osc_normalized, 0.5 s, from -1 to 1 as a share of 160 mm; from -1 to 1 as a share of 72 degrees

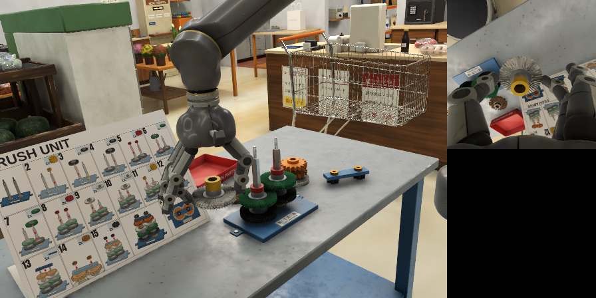R 425 468 952, 1 1 -100, 26 97 1, 85, tips 0 -57 176, 30 96 176, 0 50 178, -30 97 176. Base. Camera -225 771 1306, 83 -43 -35, -49 -87 -9

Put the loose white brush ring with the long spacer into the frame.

[0.198, -0.530, 0.467, -0.001, 0.003, -0.551, 0.08, 0.000, 0.000, 0.000, 0.000, -0.009, 0.000, 0.000, 0.000, 0.000, 0.000, -0.006, 0.008, 0.000, 0.000, 0.000]
